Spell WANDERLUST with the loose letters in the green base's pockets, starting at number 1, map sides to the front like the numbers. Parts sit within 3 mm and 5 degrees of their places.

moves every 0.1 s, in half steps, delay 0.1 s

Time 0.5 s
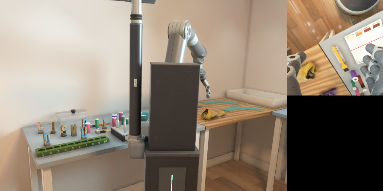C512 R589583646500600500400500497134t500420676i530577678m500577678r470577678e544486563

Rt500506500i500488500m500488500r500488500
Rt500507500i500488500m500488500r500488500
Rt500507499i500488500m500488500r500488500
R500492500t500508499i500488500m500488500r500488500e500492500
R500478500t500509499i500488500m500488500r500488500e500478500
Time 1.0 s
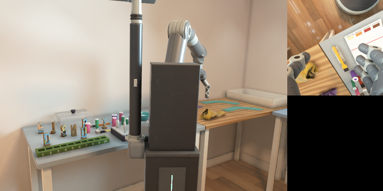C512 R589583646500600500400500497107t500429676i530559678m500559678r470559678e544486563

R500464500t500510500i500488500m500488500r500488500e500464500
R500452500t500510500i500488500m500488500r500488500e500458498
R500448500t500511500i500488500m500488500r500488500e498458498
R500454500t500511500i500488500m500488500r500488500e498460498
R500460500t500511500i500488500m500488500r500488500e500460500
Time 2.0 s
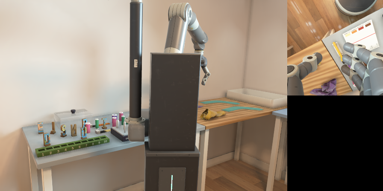C512 R589560646500600500400500497045t500459676i530527678m500527678r470527678e544465562

R500474500t500512500e502460504
R500488500t500506499i500496499m500496499r500496499
Rt500504500i500501500m500501500r500501500
Rt500506498i500497499m500497499r500497499
Rt500502500i500502500m500502500r500502500
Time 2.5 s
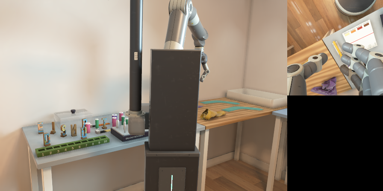C512 R589555646500600500400500497031t500471676i530524678m500524678r470524678e544458563

hold
Rt500499501
B507500502
B521500506
B537500511
B548501515
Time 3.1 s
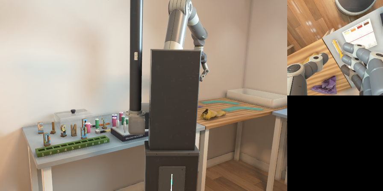C512 R588555649500600501400500497031t500472676i530526678m500526678r470526678e544458567

B554501518
B555501516
B551501514
B542501512
B529500508
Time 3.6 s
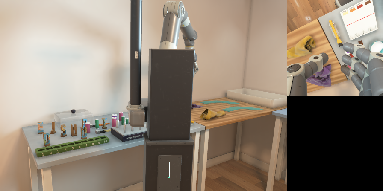C512 R578555682500600500400500491031t500472676i530526678m500526678r470526678e539458596

B514500504
B503500508
B499500520
B499500536
R496500502 B500500550
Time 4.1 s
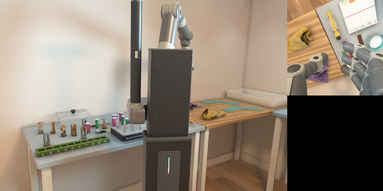C512 R573555691500600500401500487031t500472676i530526678m500526678r470526678e537458604

B500500560
R498500500 B500500566
R498500500 B500500569
B500500567
B500500561
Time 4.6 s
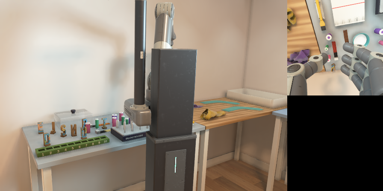C512 R542555698500600500407500465031t500472676i530526678m500526678r470526678e527458605

B500500552
B500500540
R502500500 B500500525
R504500500 B500500510
hold
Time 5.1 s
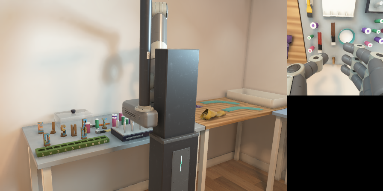C512 R517555699500600500414500449031t500472676i530526678m500526678r470526678e520458604

hold
hold
R500498502
R503488516500502500500
R504482536500506500500
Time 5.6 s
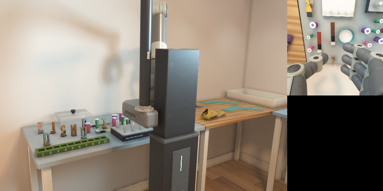C512 R517555699500600500414500448031t500472676i530526678m500526678r470526678e520458604

R508486569500514502500
R510494595498522502500
R513500611498530504500
R513504617500536504500
R513508617500538504500
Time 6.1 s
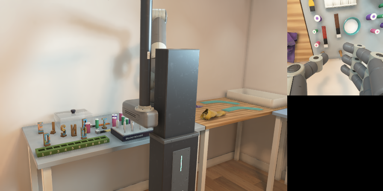C512 R520552719498600499407498463031t500472676i530526678m500526678r470526678e520466623

R511516615500542504500
R511538609502544506500
R512558597504544506500
R510582571504546506500
R505600544504546504500
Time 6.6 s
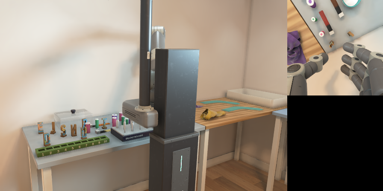C512 R524560749493600499400493502031t500472676i530526678m500526678r470526678e522489651

R501612522504544504500
R500616506504542506500
R500616498504538504500
R500612498504534504500
R500600498504528504500
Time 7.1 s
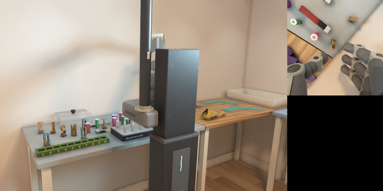C512 R525590755489599504410489542031t500472676i530526678m500526678r470526678e523498657

R502586498504520502500
R500564498504512500500
R498546498
R498522500
hold
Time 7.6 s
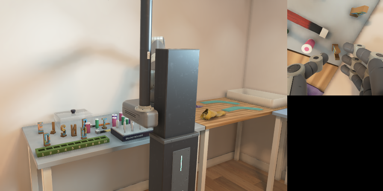C512 R525611755488599508418486556031t500472676i530526678m500526678r470526678e523503660

hold
R500500498
R496502502
R487514511500502500500
R479524517
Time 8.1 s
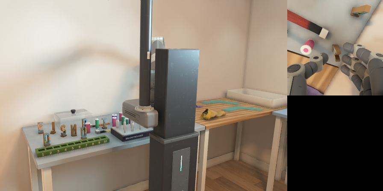C512 R525612755488599508418486555031t500472676i530526678m500526678r470526678e523503660

R485520513500502500500
hold
hold
hold
hold
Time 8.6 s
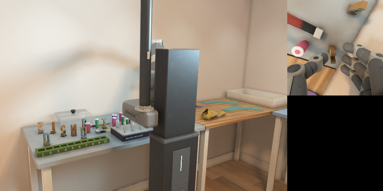C512 R522615758489599508419486557031t500472676i530526678m500526678r470526678e521507662

R500504500
R500508500
R500512500500502500500
R502512500
R500510500
